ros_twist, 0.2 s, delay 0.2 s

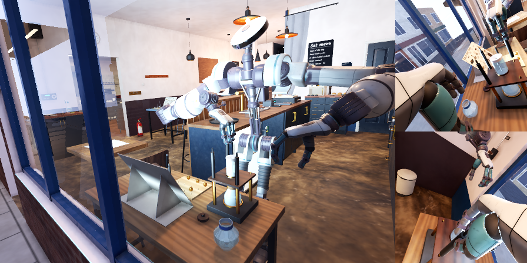R 436 84 1047, 2 5 -100, 35 94 5, 6, tips 22 45 152, 33 71 154, 8 71 154. L 562 431 1052, 13 -23 -96, -47 84 -26, 68, tips 21 -14 153, 34 -102 155, 9 -102 154. Base. Camera 1310 658 1338, -73 -65 -22, -65 76 -6

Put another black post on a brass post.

right_twist: {linear: {x: 0.000, y: -0.002, z: -0.002}, angular: {x: 0.00, y: 0.00, z: 0.00}}
right_gripper: {position: 0.000}
right_thumb: {thumb_x: 0.000, thumb_y: 0.000, thumb_z: 0.000}
right_index: {index_x: 0.000, index_y: 0.000, index_z: 0.000}
right_middle: {middle_x: 0.000, middle_y: 0.000, middle_z: 0.000}
left_twist: {linear: {x: 0.000, y: 0.000, z: 0.000}, angular: {x: 0.00, y: 0.00, z: 0.00}}
left_gripper: {position: 0.068}
left_thumb: {thumb_x: 0.000, thumb_y: 0.000, thumb_z: 0.000}
left_index: {index_x: 0.000, index_y: 0.000, index_z: 0.000}
left_middle: {middle_x: 0.000, middle_y: 0.000, middle_z: 0.000}
cmd_vel: {linear: {x: 0.000, y: 0.000}, angular: {z: 0.00}}
